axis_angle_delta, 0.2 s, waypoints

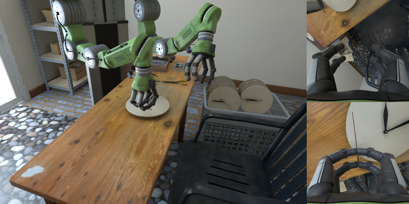R 528 -12 56, 3 1 -100, -36 93 0, 0, tips 19 -6 130, 18 4 131, -18 6 130, -18 -6 131. L 589 199 171, 35 -31 -89, -11 92 -36, 66, tips 18 41 147, 18 -41 147, -18 -40 147, -18 41 147. Camera 1157 -289 489, -77 39 -51, 44 90 2

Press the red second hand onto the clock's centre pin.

right position: -4.4 2.3 -0.5; rotation: -0.26 0.97 0.00 1.6; thumb: 0.0 0.2 -0.2; index: 0.0 -0.4 -0.3; middle: 0.0 -0.5 -0.3; ring: 0.0 0.5 -0.3
left position: 0.0 0.0 0.0; rotation: -0.59 0.64 0.50 0.1; gripper: 6.6; thumb: 0.0 0.0 0.0; index: 0.0 0.0 0.0; middle: 0.0 0.0 0.0; ring: 0.0 0.0 0.0
